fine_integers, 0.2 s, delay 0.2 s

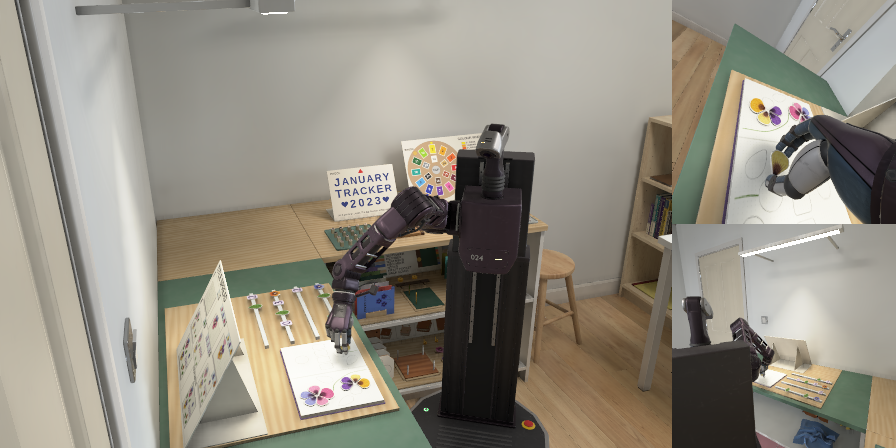R 458 -354 862, -2 6 -100, 100 -6 -2, 31, tips 13 17 104, 20 60 105, 5 60 105, -8 34 53, -18 34 47. Base. Camera 1830 17 1819, -89 -25 -39, -26 97 -3
45782,-35351,86157,-22489,-21144,-365,3063,1266,1699,10405,2003,6019,10541,507,6025,10529,-838,3415,5262,-1758,3365,4737,0,0,0

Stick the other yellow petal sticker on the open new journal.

55448,-30753,85340,-18259,-24766,-74,1565,1281,2066,10355,2019,5801,10458,508,5809,10478,-843,3413,5251,-1723,3372,4728,-4,8,-2
